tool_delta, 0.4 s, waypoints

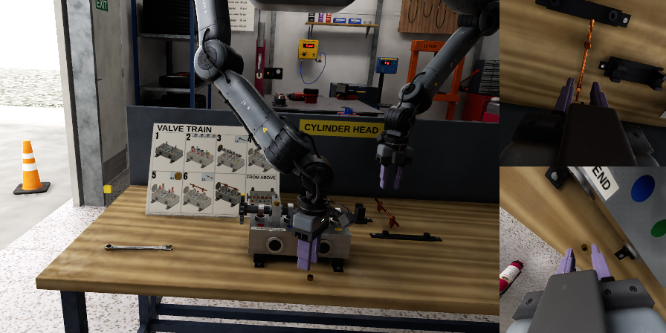R 152 446 772, 1 100 0, 56 -1 83, 32. L 457 373 1127, 1 100 0, -100 1 1, 32. Base. Camera 495, 1 28 96, 100 -4 0

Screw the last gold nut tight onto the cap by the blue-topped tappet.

R493503514501501494500 L500501500500500500500 B500500500
